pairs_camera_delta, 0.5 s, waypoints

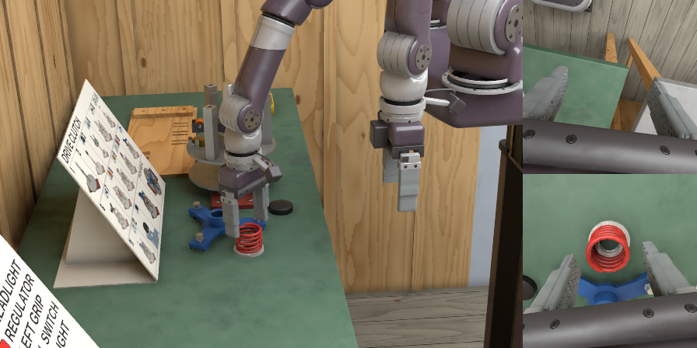R -28 92 1688, 4 91 42, -64 35 -68, 74. L 218 23 1375, 3 91 42, 9 42 -90, 94. Base. Camera 856, -3 -91 -42

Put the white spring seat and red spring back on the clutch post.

R: position x=+1 y=+46 z=+20 rotation rx=+0.0 ry=+0.3 rz=+0.0 | L: position x=+0 y=+0 z=+1 rotation rx=-0.1 ry=+0.0 rz=+0.0 | base forward=+0 left=+0 turn_left=+0.0
